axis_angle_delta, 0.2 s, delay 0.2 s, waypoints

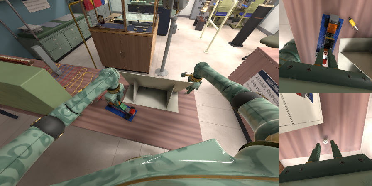R 495 -497 47, 1 0 -100, 93 -36 1, 34. L 460 41 121, -1 0 -100, 76 -64 0, 14. Base. Camera 124 -17 614, 60 -14 -79, -23 -97 0

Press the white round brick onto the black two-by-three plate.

right position: 0.0 0.1 -0.8; rotation: 0.33 0.10 -0.94 0.6
left position: -0.1 0.0 -1.2; rotation: 0.98 -0.20 -0.01 0.5; gripper: 0.0
base: 0.0 0.0 0.0
